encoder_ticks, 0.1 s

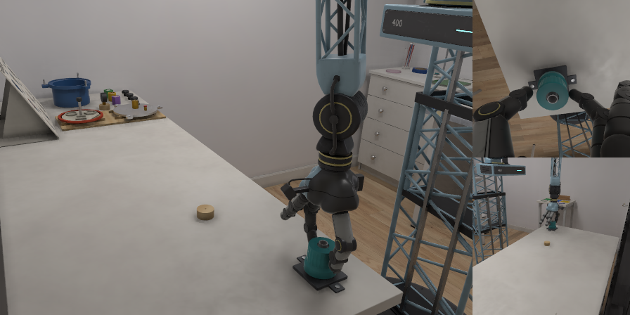R joints -19 63 7 119 -111 6 -133, 502 214 66, 0 1 -100, -6 -100 -1, 69, tips 0 -47 176, 30 122 159, 0 45 178, -30 125 157. Torso joints 774. Base. Camera 925 796 539, -34 -86 -38, -93 36 3
1831,2765,2128,3406,784,2121,534,69,0,-47,176,30,122,159,0,45,178,-30,125,157,774,0,0,2048

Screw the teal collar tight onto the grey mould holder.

1806,2762,2101,3408,626,2101,381,69,0,-47,176,30,125,157,0,45,178,-30,124,157,774,0,0,2048
